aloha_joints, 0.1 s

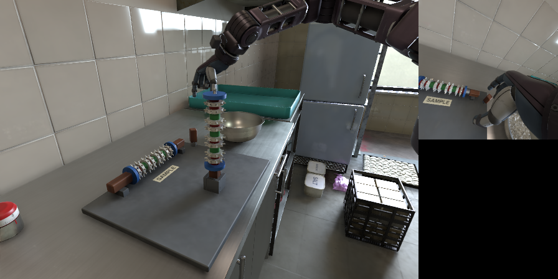R joints 119 48 -124 108 66 -59 98, 563 -193 223, 10 22 -97, 90 -44 0, 40, tips 12 3 104, 13 75 105, 5 37 62, -8 34 54, -18 33 49. Torso joints 762. Base. Camera 284 401 372, 37 -84 -40, -92 -40 -1
[2.084, 0.845, -2.168, 1.877, 1.149, -1.024, 1.717, 0.50, 0.012, 0.003, 0.104, 0.013, 0.075, 0.105, 0.005, 0.037, 0.062, -0.008, 0.034, 0.054, -0.018, 0.033, 0.049, 0.762, 0.000, 0.000, 0.000]

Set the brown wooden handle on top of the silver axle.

[1.964, 0.764, -2.150, 1.680, 1.133, -1.081, 1.713, 0.50, 0.012, 0.003, 0.104, 0.013, 0.076, 0.105, 0.005, 0.037, 0.062, -0.008, 0.034, 0.056, -0.018, 0.033, 0.050, 0.762, 0.000, 0.000, 0.000]
